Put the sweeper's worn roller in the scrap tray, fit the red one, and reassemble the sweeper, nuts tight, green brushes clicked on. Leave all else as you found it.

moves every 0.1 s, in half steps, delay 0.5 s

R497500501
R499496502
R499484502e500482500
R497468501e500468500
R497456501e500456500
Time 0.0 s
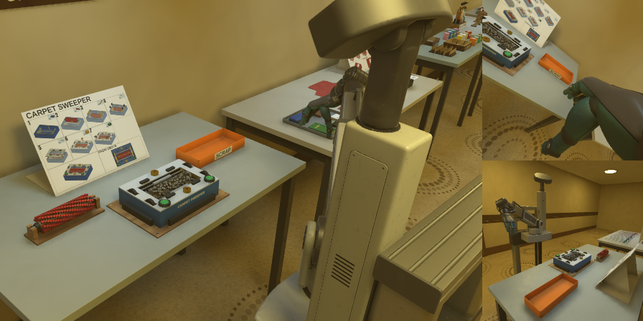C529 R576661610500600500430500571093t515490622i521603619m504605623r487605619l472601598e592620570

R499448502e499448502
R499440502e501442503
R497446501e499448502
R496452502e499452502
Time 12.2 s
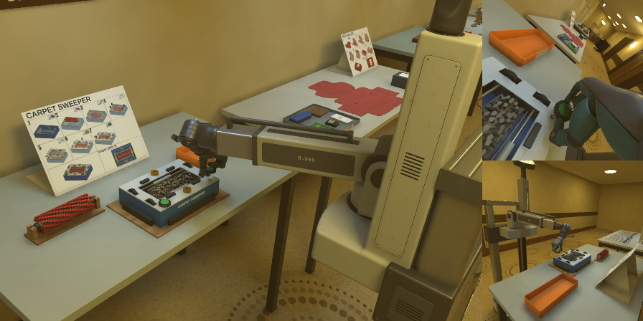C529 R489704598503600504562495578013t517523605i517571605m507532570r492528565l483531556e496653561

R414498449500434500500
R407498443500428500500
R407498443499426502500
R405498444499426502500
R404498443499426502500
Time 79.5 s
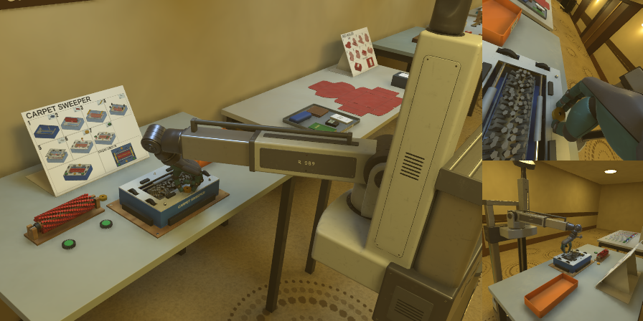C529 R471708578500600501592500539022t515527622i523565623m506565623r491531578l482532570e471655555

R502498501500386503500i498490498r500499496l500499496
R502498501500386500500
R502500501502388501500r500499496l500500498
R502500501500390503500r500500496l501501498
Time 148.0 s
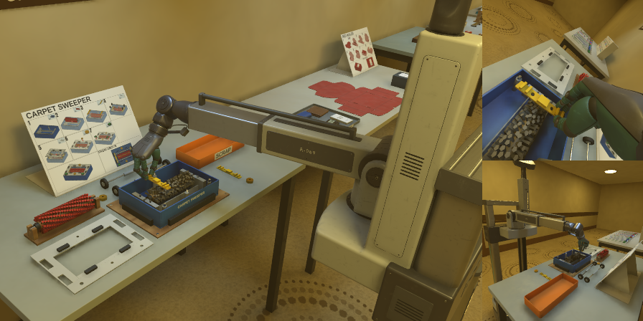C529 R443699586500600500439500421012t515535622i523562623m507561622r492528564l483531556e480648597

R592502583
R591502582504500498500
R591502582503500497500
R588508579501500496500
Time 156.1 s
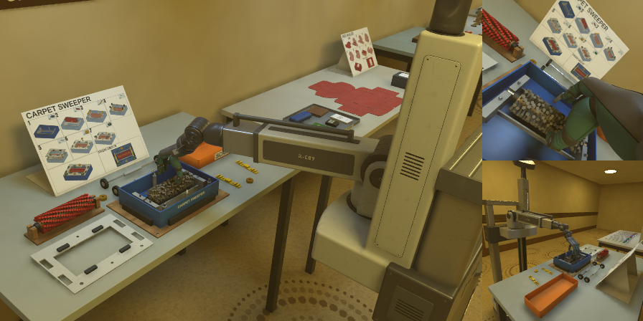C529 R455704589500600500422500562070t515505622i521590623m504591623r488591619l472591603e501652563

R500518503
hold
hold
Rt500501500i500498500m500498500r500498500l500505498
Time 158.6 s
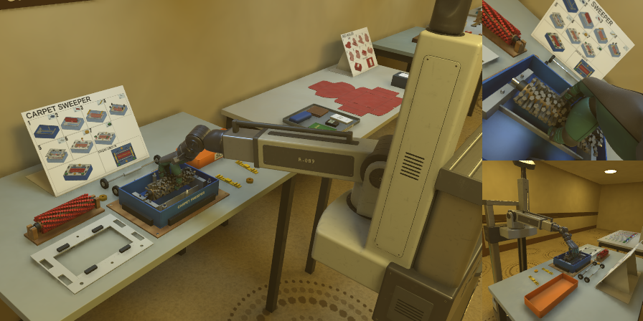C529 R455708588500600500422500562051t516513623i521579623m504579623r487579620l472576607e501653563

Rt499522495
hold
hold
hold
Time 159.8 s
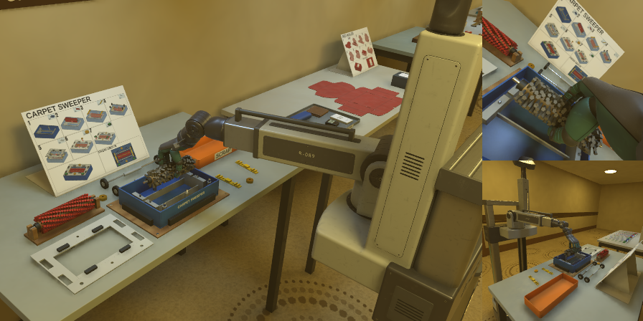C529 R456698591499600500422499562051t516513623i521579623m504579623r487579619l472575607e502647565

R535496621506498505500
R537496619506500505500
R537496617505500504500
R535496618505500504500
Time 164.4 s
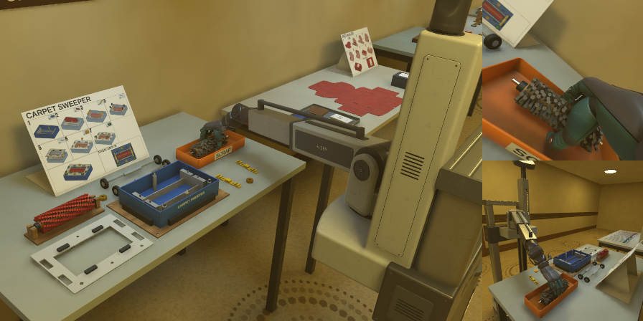C529 R484721686485598510422482560069t515505622i521589623m504589623r488590619l472590604e526671645

hold
hold
R500472500
R495442496
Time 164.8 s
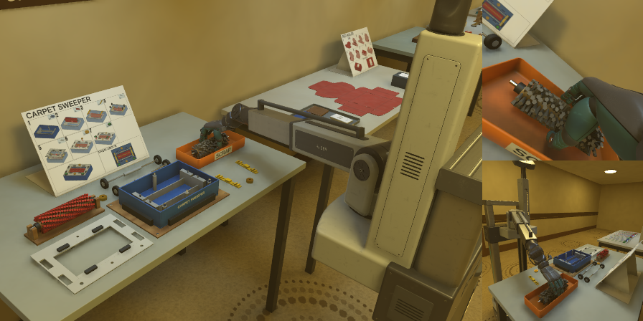C529 R484721686485598510422482560068t515506622i521589623m504589623r488590619l472590604e526671645

R481426476
R466428454
R447450430
R434476414
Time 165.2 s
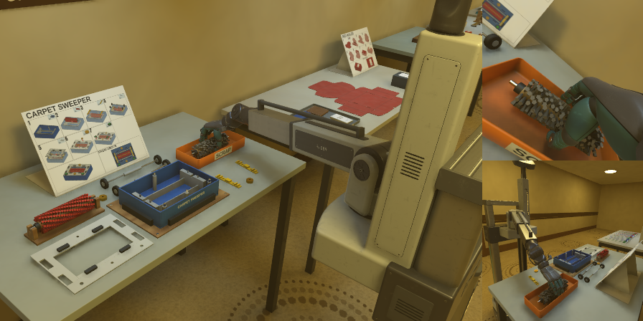C529 R484718686485598510422482560068t515506622i521589623m504589623r488590619l472590604e526669645

R425494406
R424500402
R425502403
R425502403
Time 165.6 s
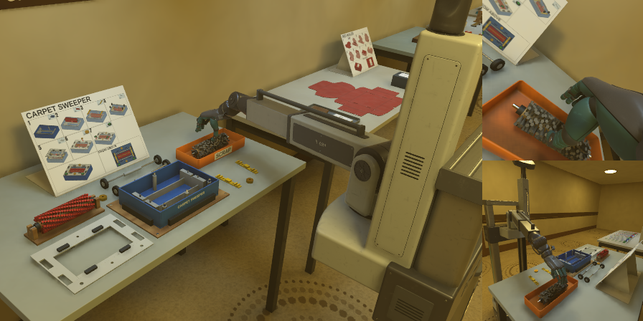C529 R475704674485598510422482560068t515506622i521589623m504589623r488590619l472590604e521657636

R426504402
R429502404
R425502403
R427502404
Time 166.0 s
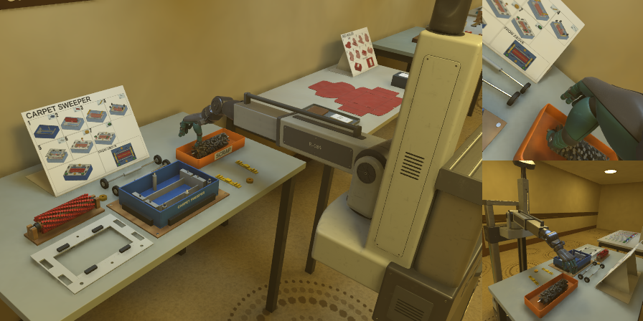C529 R461704656486598510422482561068t515506622i521589623m504589623r488590619l472590604e508656618

R427502404500498500500
R427502404
R427502404
R427502404
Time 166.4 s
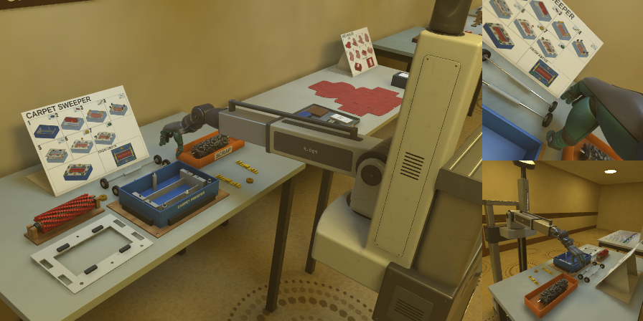C529 R445704634486598510422482561068t515506622i521589623m504589623r488590619l472590604e495657599

R427502404
R428502403
R429502404
R427502404
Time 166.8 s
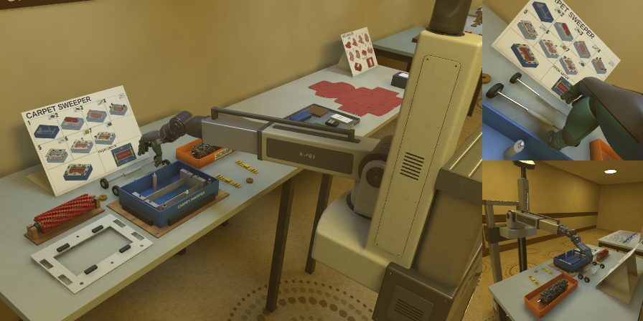C529 R429705613486598510422482560068t515506622i521589623m504589623r488590619l472590604e481657581

R427502404
R427500404
R428500406
R427500404
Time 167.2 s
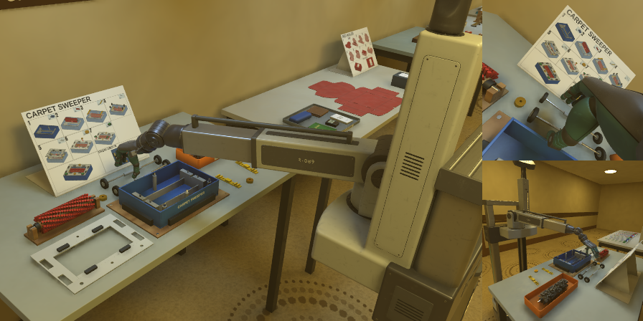C529 R411705589486598511422482560068t515506622i521589623m504589623r488590619l472590604e467657563

R428502406
R430500407
R441500422
R456500444
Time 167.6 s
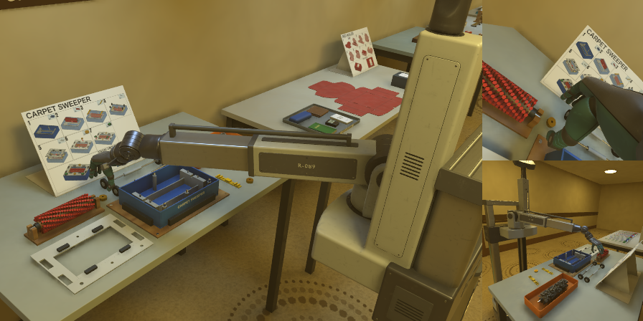C529 R397706570486598510422482560068t515506622i521589623m504589623r488590619l472590604e452658546

R477500472
hold
hold
hold
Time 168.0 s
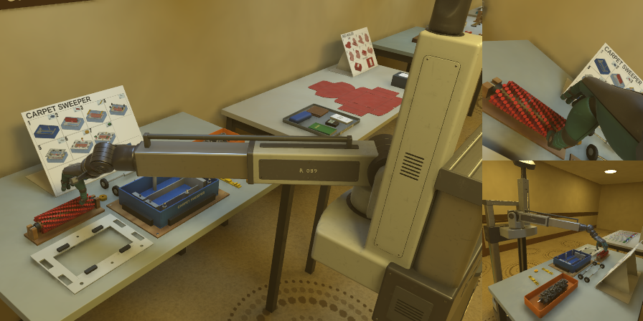C529 R382706551486598511422482560068t515506622i521589623m504589623r488590619l472590604e438658529

hold
hold
hold
R502500504501500498500
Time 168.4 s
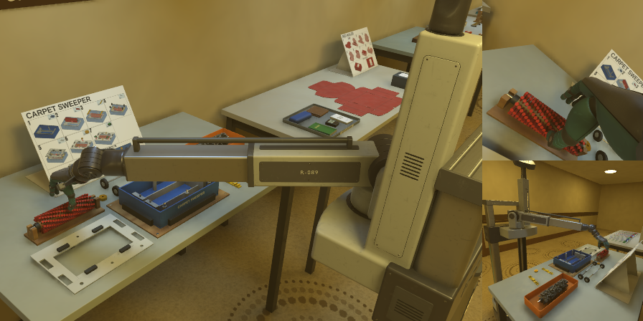C529 R379706547486598510422482560068t515506622i521589623m504589623r488590619l472590604e435658525

hold
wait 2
R500518506499498502500
R499540507
R498550506
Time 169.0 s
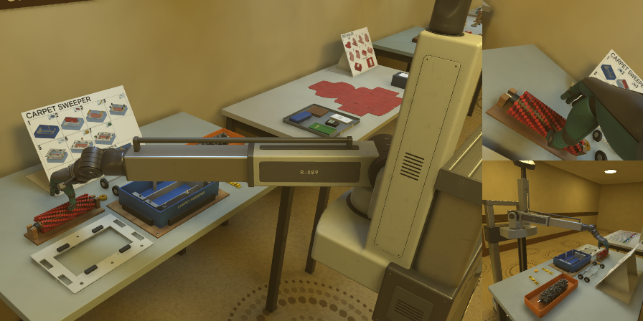C529 R379706547486598511422483560068t515506622i521589623m504589623r488590619l472590604e435659526

R499548502
R502534501
R502522501
R502510501
hold
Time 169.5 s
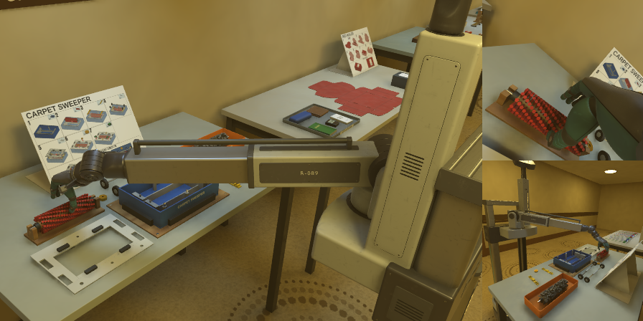C529 R379713548486598510421482559068t515506622i521589623m504589623r488590619l472590604e435665527

hold
Rt500503500i500497501m500497500r500496500l500497501
Rt500507500i500493501m500494500r500493500l500494502
Rt500510500i500491500m500491500r500490500l500491502
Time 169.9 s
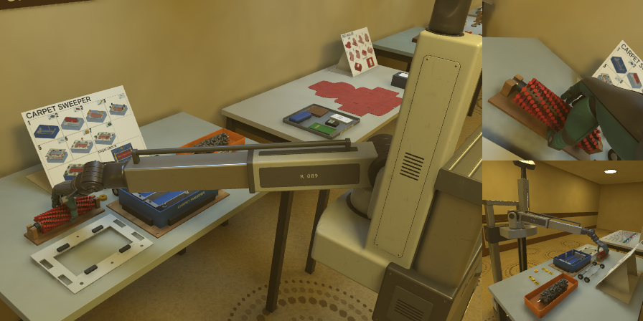C529 R379719548486598510421482559068t515506622i521589623m504589623r488590619l472590604e435670527

R500500503t500510500i500491500m500489500r500489500l500490502
Ri500503500m500494500r500495500l500498501
Rt500500499i500503500m500499499r499500500l500499500
Rt501510498i500498500m500498499r500499500
Rt501518496i500490500m501495498r500498500
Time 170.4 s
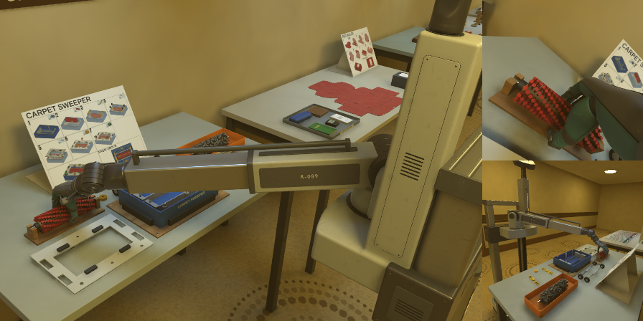C529 R379719548486598510421482559059t515510622i521584623m504585623r488585619l472586605e435669526

R500496503t501520497i500490500m501494499
R500490503t500521495i500488499m500490498r500496500l500499501
R502482501l500497501
R502474501
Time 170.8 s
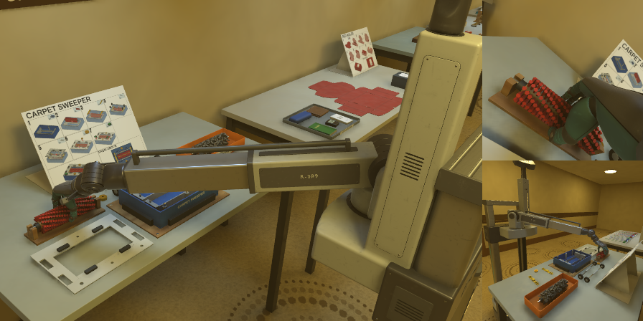C529 R379719548486598510421482559055t515512622i521584623m504581623r487581619l473580606e435670527

R500464500
R502454501
R502458501
R500478503
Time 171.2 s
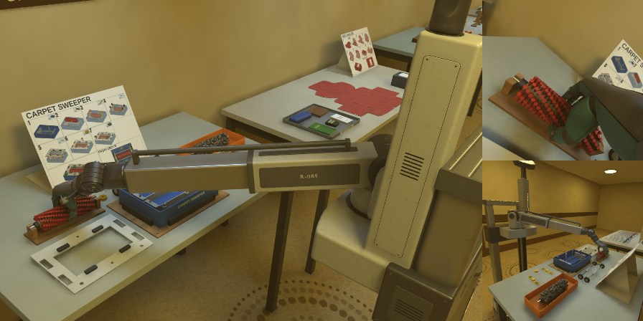C529 R379717548486598510421482559051t516514622i521581623m503581623r487580620l473579607e435668527

hold
hold
R505472504
R513444509498500499500t499521496m501490499r501496499
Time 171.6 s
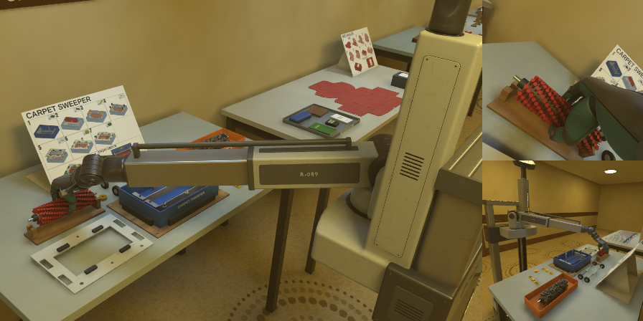C529 R379709548486598510421482559051t516515622i521581623m503581623r487580620l473577607e436661527

R538434523
R565444535498500496500
R587464549497500495500
R599486557497498492500
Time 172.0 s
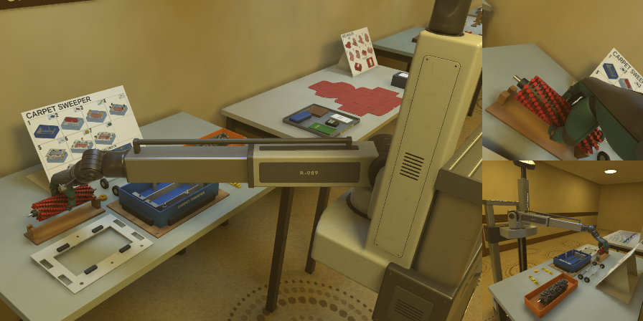C529 R379706548486598510421482559051t516515622i521581623m503581623r487580620l473577607e436659527

R605498559497498492500t498522495i499490500m500491498
R605500559497500495500
R606500561497500495500
R603498558497500492500
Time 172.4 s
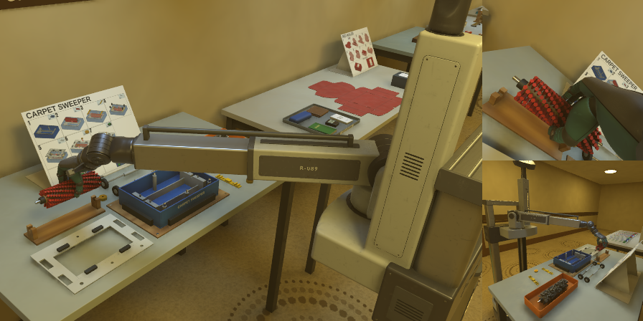C529 R389696553488599509421485559051t516514622i521580623m504580623r488580619l473577607e447648533

R603498558497500492500
R603500558497500492500
R605500559497500492500
R604502561497498492500
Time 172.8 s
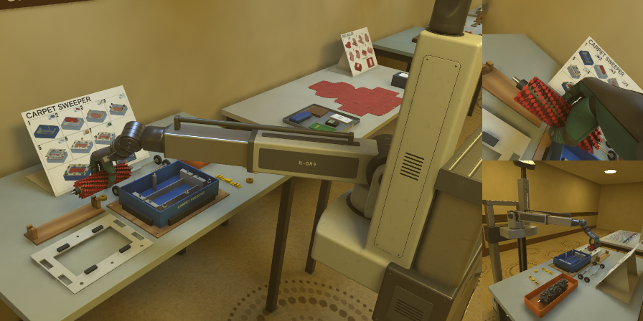C529 R412695565492599506420489559051t515514622i521580623m504580623r488580619l473577607e467647544

R593516554497498495500
R581534547497500495500
R552550529
R524556515
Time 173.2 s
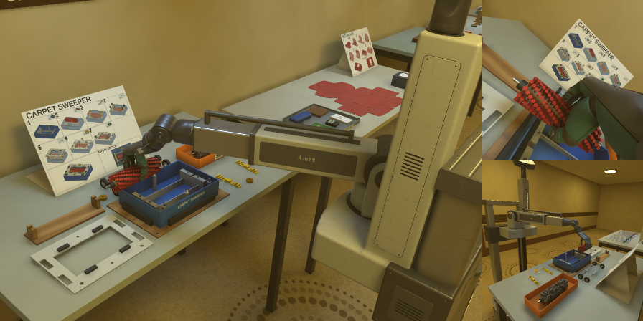C529 R437695579498600504419496559051t515514622i521580623m504580623r488580619l473577607e487645555

R505538507
R500518503
hold
R502500501
